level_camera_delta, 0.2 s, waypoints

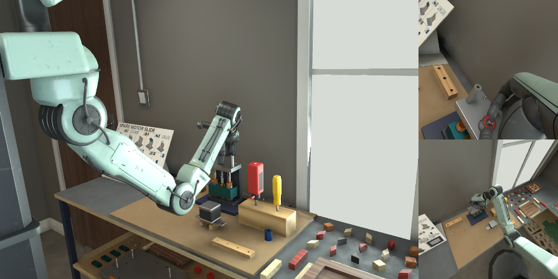R 25 453 1329, -12 99 2, 17 0 99, 10, tips 23 36 128, 24 75 131, 8 55 76, -14 51 67. Base. Camera 641, -1 26 97, 100 6 0

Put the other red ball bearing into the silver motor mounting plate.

R500503500500500500490t500504499i501494498m500500500r500500500
